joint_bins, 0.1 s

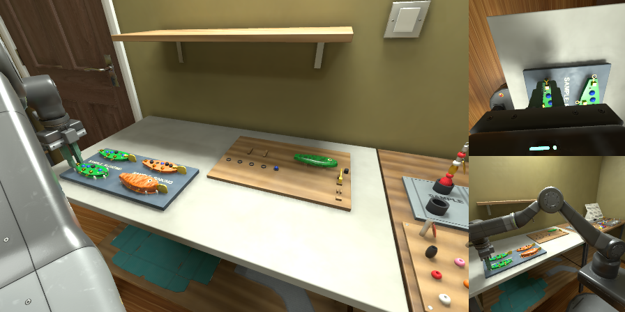R joints -63 59 41 0 80 -27, 432 586 43, 1 -1 -100, 100 0 1, 14. Torso joints 338. Base. Camera 67 -121 421, 78 34 -53, 38 -93 -3

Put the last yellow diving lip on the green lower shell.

128 127 127 128 130 128 50 128 128 128 128
